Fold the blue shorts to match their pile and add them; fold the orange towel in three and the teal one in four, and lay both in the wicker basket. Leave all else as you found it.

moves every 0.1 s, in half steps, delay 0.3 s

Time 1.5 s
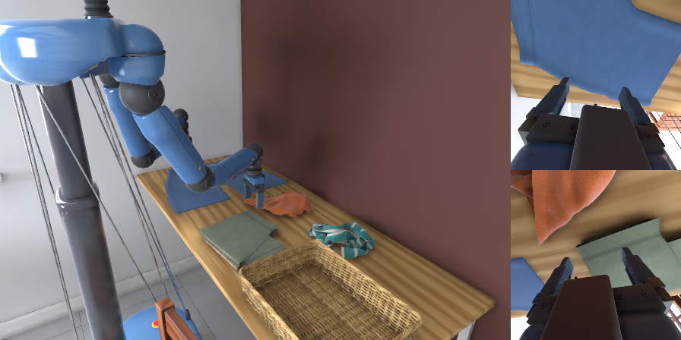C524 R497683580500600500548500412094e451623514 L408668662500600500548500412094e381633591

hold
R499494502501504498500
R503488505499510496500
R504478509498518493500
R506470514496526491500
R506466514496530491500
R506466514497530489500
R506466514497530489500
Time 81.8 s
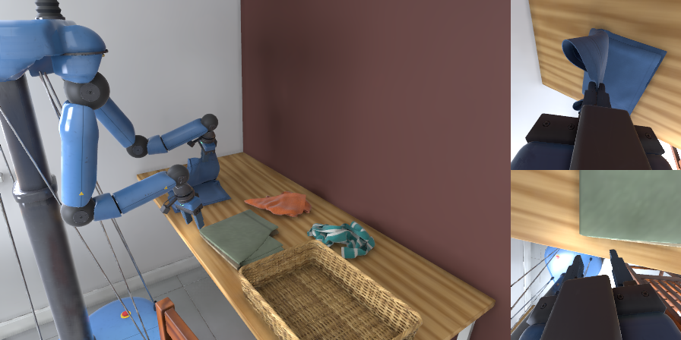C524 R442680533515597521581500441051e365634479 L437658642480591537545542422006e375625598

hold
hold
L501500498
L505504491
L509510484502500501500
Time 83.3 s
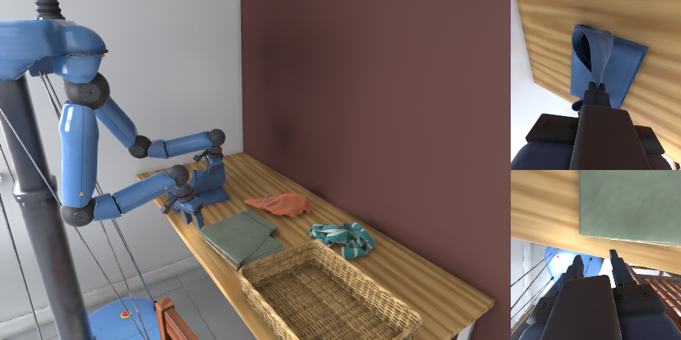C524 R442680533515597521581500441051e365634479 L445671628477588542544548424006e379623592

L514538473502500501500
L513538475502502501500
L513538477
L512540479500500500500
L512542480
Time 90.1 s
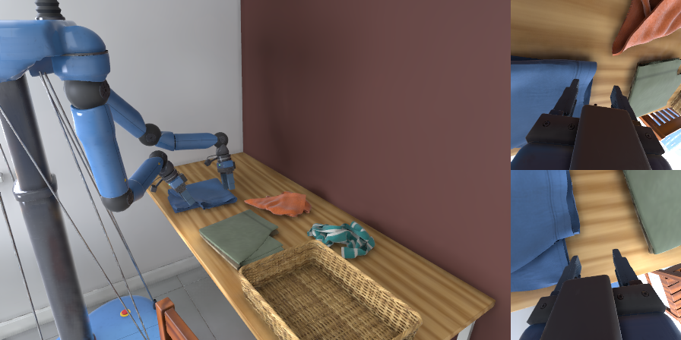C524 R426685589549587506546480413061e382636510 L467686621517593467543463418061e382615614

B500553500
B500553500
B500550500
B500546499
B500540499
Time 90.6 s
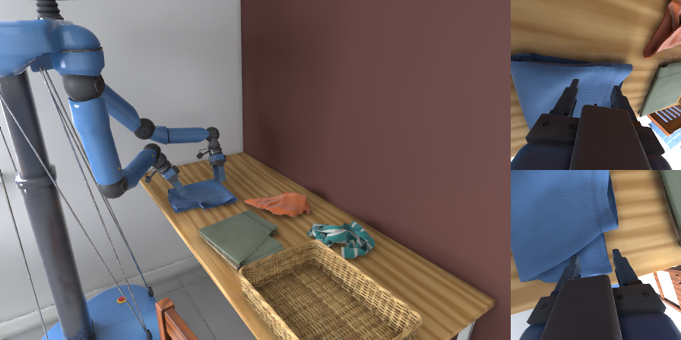C524 R412685614549587505545479413061e368636535 L453686647517593467543462418061e369615639

B500531500
B500522500
B500511500
L504498495
hold
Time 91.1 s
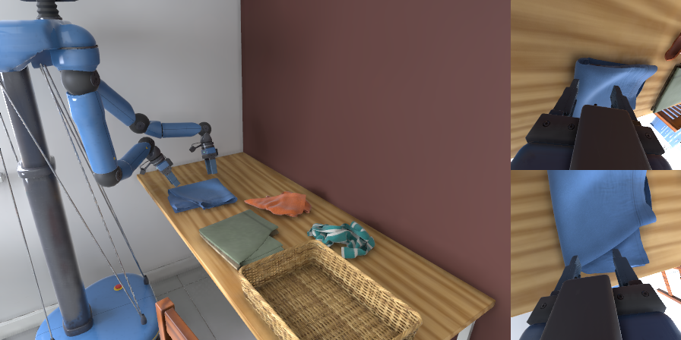C524 R401685634549587504545479413061e358636553 L442686667518593466543462418061e359615657

hold
hold
hold
hold
hold
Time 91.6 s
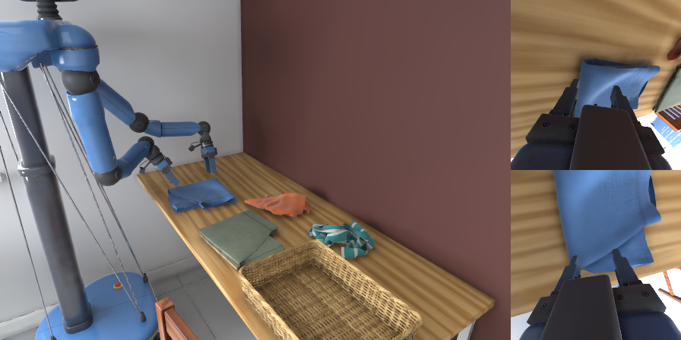C524 R401685634549587505545480413061e358636553 L442686667517593467543463418061e359615657

hold
hold
hold
R498502508 L500502500
R493504517 L498504499502500501500
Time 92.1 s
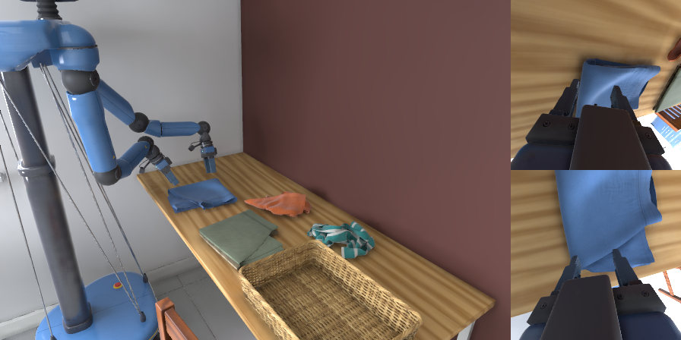C524 R401685635549587505545479413061e358636553 L442686668517593467543462418061e359615658

R490506526 L498508499504500501500
R489512530 L499514498505500504500
R491518531 L501518498505500504500
R492522527 L501522498508500502500
R494528515 L501528498509500505500
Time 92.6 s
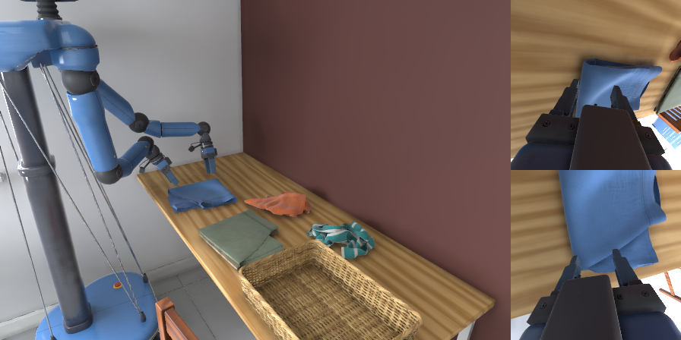C524 R400686639549587505545479413061e358635558 L441687667517593469543464417061e359615657

R496534505 L499534498511500505500
R499538502 L501536498511500505500
R500536500 L501536498511500505500
R501528498 L502528501509500505500
R501520498500500500492 L500520500505500504492
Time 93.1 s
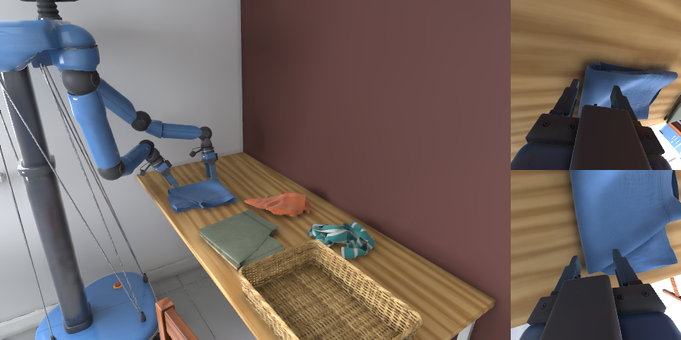C524 R398694644549587505545479413061e359634563 L441695667512596476545473415061e364611656

R501510498 L501508498
R501500496500500500485 L501502496500500500485
R502500492 L502500494
R504498495500500500492 L504498495500500500483
R504498495 L504498495
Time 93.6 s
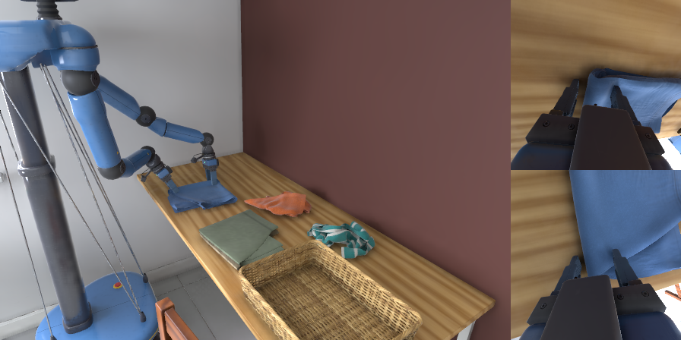C524 R398700644549587505545479413052e359634563 L442701666509598482545479413061e369607656

R504498495500500500490 L504498495500500500490
R504498495500500500490 L502498494500500500490
R502498492500500500494 L502498494500500500493
R502500492 L504498495
R504500493500500500492 L504498493500500500492
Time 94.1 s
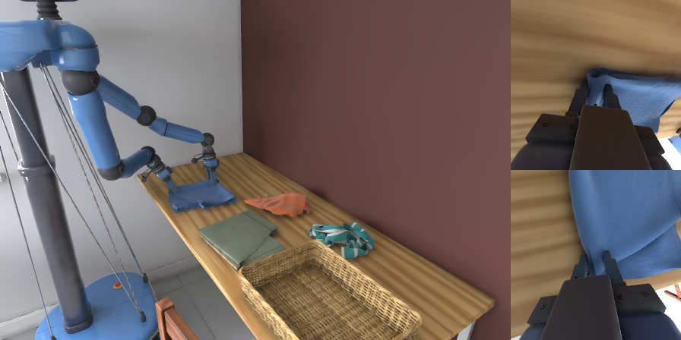C524 R399699642549587505545479413028e359634561 L443701665509598481545479413029e369606655

R504498495 L504500493
R504500495499500502493 L504500493500500500493
R504500493 L504498495
R502500492500500500495 L502500494500500500494
R502500492 L502502492
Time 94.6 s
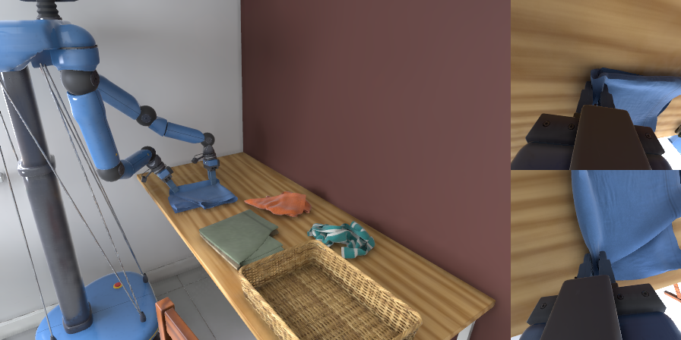C524 R400699641549587505545479413010e359634560 L443700663509598482545479413013e370605655

R502504492 L502502492
hold
hold
L500502500
hold
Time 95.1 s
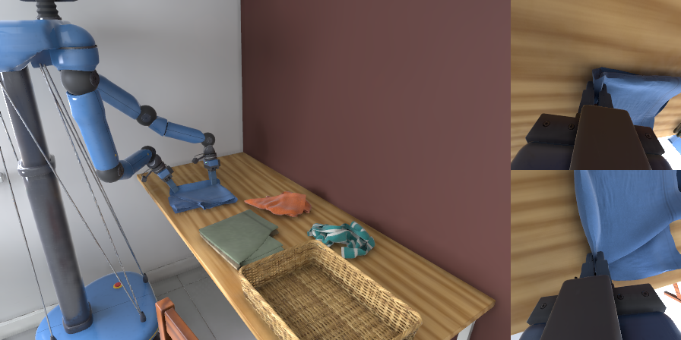C524 R401698640549587506546480413008e359635558 L444700662509598482545479413011e370606654

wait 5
R501504496 L500500500
R501494496e500488500 L500492500e496492499
R501478496e500472500 L500476500e498474499
R501462498e500462500 L500460500e496466499
R498450499e500460500 L500448500e488472497
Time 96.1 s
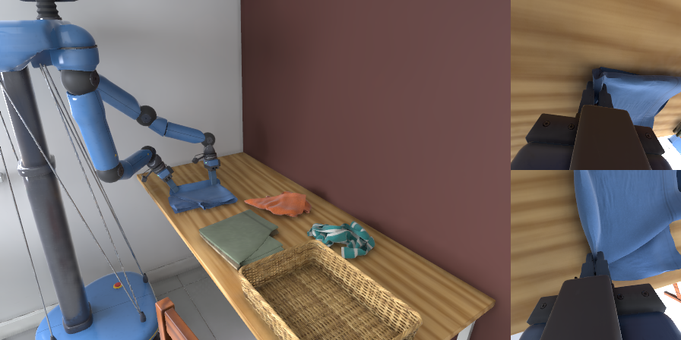C524 R401697639549587505546480413007e359634558 L444699662509598482545479413011e370605654

R498450499e500460500 L500450500e488472497
R498458499e499460502 L498458499e496466499
R500464500e499460502 L500464500e500460500
R500464500e499460502 L499464502e500460500
R499462502e499460502 L501462502e500460500
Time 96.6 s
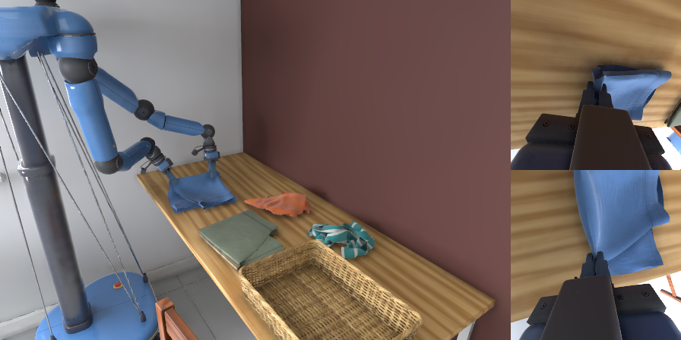C524 R401685639549587505545480413007e359623558 L444686662509598482545479413011e368596653

R500462500e499460502 L500462500e500462500
R498470499e501460502 L500468500e506456502
R498484499e501470502 L500482500e512458503
Re499486502 Le506480502
L500500500
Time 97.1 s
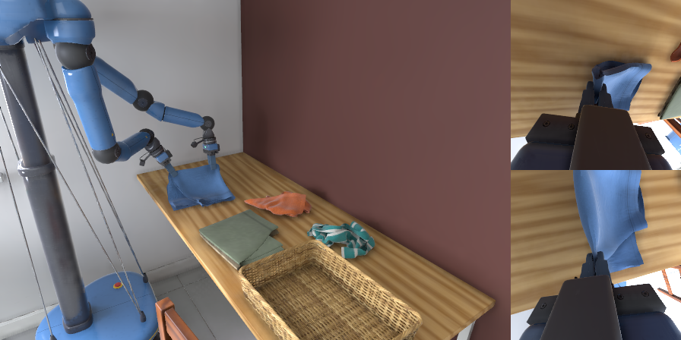C524 R401676639549587505545480413007e359613558 L444677662509598482545479413011e369585653

R500498500
hold
hold
hold
R501486496500498500500 L500488500499496498500
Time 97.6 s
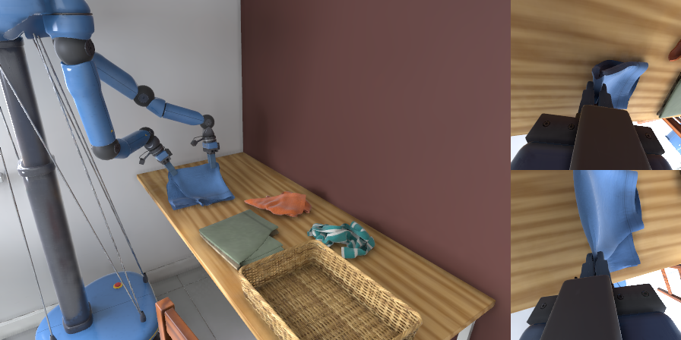C524 R401675639549587505546480413007e359611558 L444676662509598482545479413011e370582654

R505474491500494500500 L502474501497492497500
R508460486502490501500 L500462500493490496500
R511450484503488503500 L501452498491488493500
R512450480503488503500 L502450499490488493500
R514450479504488501500 L502450499490488493500
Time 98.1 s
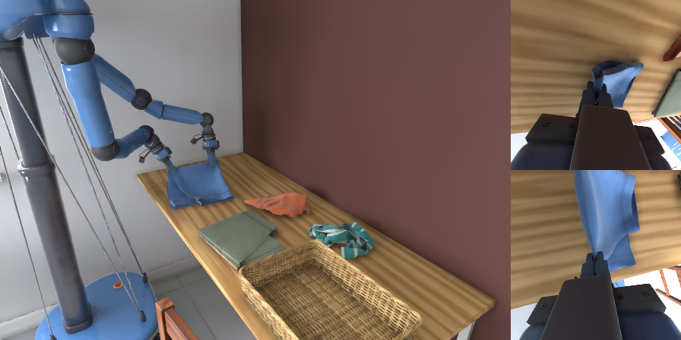C524 R402670637548587508550480415007e358612554 L444671662512597479549476416011e365588653

R517450478504486501500 L502450499495486496500
R519452476502484501500 L504452499498484499500
R522454475501484502500 L507454498500482500500
R524456476501484502500 L507456496500484500500
R526458474502484501500 L509458496502484501500
